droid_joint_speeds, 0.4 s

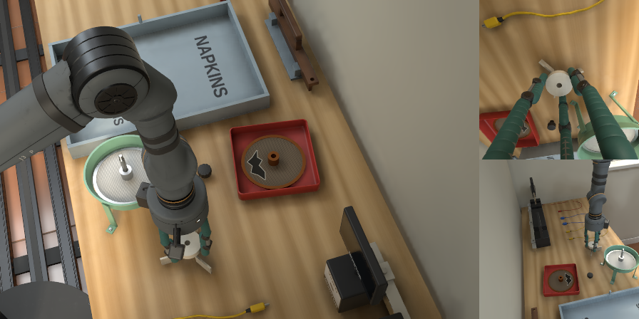R joints 53 -58 60 116 0 5 -113, 468 -94 49, -1 0 -100, -89 -45 1, 52. Torso joints 866. Camera 452 -657 1187, 12 53 -84, 96 -28 -4

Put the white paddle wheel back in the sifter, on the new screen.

[0.00, 0.00, -0.16, 0.09, -0.04, 0.08, 0.00, 0.65, 0.000]
